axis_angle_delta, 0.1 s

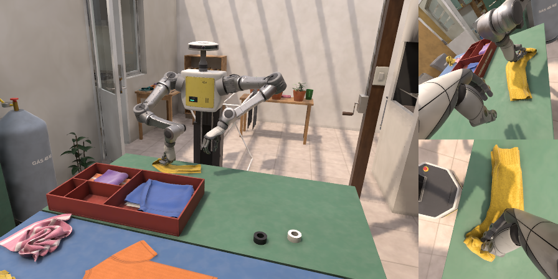R 563 -83 837, -30 -75 -59, 22 55 -80, 0, tips 17 42 135, 26 54 136, 5 54 136, -11 52 131. L 579 230 952, 0 0 -100, -71 70 0, 31, tips 15 -27 134, 25 -74 135, 6 -75 135, -11 -75 131. Base. Camera 2098 689 1595, -90 -28 -34, -30 95 2

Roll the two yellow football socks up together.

right position: 0.0 0.0 0.1; rotation: -1.00 0.00 0.00 0.6; thumb: 0.0 -0.1 -0.1; index: -0.1 0.5 -0.1; middle: 0.1 0.6 -0.1; ring: 0.0 0.8 0.0
left position: 0.0 0.0 0.0; rotation: 1.00 -0.02 0.07 0.1; gripper: 3.1; thumb: 0.0 -0.1 0.0; ring: 0.0 0.1 0.0
base: 0.0 0.0 0.0
